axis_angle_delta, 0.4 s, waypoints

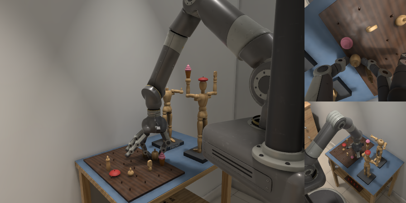R 543 142 49, 0 0 -100, 26 97 0, 31, tips 0 -28 177, 30 125 157, 0 26 179, -30 124 157. Camera -278 472 454, 91 -36 -19, -37 -93 -3

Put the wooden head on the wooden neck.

position: 0.0 0.0 0.0; rotation: -0.92 -0.29 -0.25 0.3; gripper: 1.4; thumb: 0.0 1.3 -0.4; index: 0.0 -1.0 0.8; middle: 0.0 -1.8 -0.7; ring: 0.0 -0.9 0.7
